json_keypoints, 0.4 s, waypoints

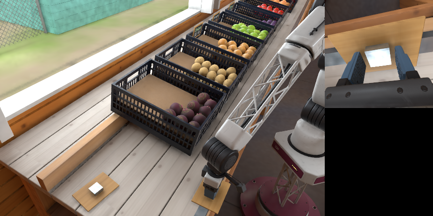R 767 285 28, 0 0 -100, 71 70 0, 56. Camera 1093 799 824, -20 -79 -58, -97 24 0
{"arm": {"points": [766.5, 285.8, 148.0, 739.8, 258.6, 28.1, 794.0, 312.2, 28.0]}}

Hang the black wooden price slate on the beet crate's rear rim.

{"arm": {"points": [729.4, 320.7, 160.8, 717.4, 282.7, 41.3, 781.0, 324.5, 46.0]}}
